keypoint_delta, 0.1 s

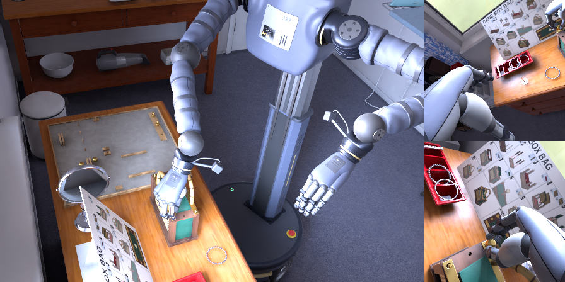R -21 1046 837, 0 100 0, -49 0 -87, 9, tips 15 34 124, 24 58 126, 6 58 125, -10 43 56, -22 42 51. L 345 839 754, 0 100 0, 80 0 60, 96, tips 15 12 123, 21 -106 124, 4 -106 125, -13 -107 122, -28 -104 102. Base. Camera 1202, 6 67 74, 100 -9 0

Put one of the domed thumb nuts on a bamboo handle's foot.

R500501500495500491504500507t500509497i499495499m500494497r499500500l500500500 L500500500 B500500500
